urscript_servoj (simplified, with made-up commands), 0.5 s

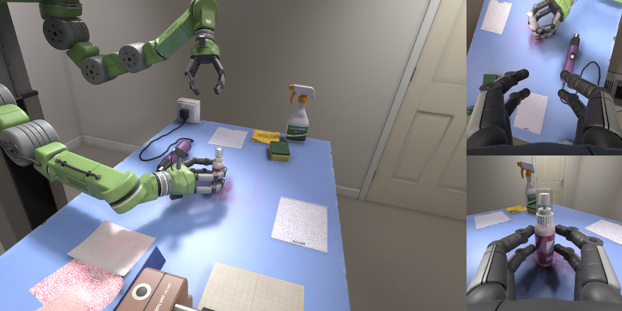R joints 11 34 22 34 103 -78 26, 778 -106 57, 58 80 -14, 81 -59 0, 30, tips 18 -21 147, 18 25 147, -18 24 147, -18 -24 147. L joints 1 45 54 32 147 151 145, 673 95 224, 22 -45 -87, -96 -24 -12, 50, tips 18 33 146, 18 -33 147, -18 -33 147, -18 33 147. Torso joints 644. Camera 960 -719 465, -19 85 -48, 96 26 7
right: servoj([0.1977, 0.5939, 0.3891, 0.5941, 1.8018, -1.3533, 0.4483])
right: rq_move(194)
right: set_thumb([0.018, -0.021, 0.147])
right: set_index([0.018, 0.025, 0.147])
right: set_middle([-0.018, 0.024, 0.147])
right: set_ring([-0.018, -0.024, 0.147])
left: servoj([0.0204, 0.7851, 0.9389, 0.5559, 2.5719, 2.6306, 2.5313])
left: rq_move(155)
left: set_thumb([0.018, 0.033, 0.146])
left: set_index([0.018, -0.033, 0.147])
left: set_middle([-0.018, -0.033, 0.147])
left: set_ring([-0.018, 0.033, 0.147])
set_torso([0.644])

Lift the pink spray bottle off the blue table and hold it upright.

right: servoj([0.1967, 0.6134, 0.3968, 0.5875, 1.8214, -1.4036, 0.4732])
right: rq_move(234)
right: set_thumb([0.018, 0.014, 0.127])
right: set_index([0.018, -0.023, 0.118])
right: set_middle([-0.018, -0.023, 0.118])
right: set_ring([-0.018, 0.022, 0.119])
left: servoj([0.0190, 0.8207, 0.8996, 0.5546, 2.5937, 2.6218, 2.5647])
left: rq_move(154)
